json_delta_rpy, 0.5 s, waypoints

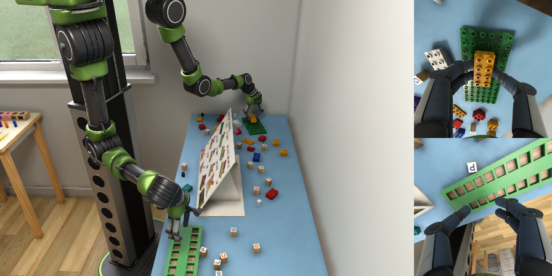R 359 -266 857, 0 0 -100, 0 -100 0, 43, tips 0 -31 145, 12 30 147, -12 30 147. L 298 703 782, -4 -2 -100, 84 55 -4, 25, tips 0 21 145, 12 -21 146, -12 -21 146. Base. Camera 783 -926 1693, -37 77 -53, 91 41 -3

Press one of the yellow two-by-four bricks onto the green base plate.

{"right": {"position": {"x": 0.1, "y": 0.0, "z": -0.1}, "grip": 0.35, "thumb": {"thumb_x": 0.0, "thumb_y": -0.3, "thumb_z": 0.0}, "index": {"index_x": 0.0, "index_y": 0.9, "index_z": 0.2}, "middle": {"middle_x": 0.0, "middle_y": 0.9, "middle_z": 0.2}}, "left": {"position": {"x": 1.0, "y": 1.5, "z": -12.4}, "rotation": {"roll": 0.1, "pitch": 0.0, "yaw": -0.1}, "grip": 0.08, "thumb": {"thumb_x": 0.0, "thumb_y": -29.1, "thumb_z": -12.8}, "index": {"index_x": 0.0, "index_y": 27.6, "index_z": -12.5}, "middle": {"middle_x": 0.0, "middle_y": 27.6, "middle_z": -12.5}}}
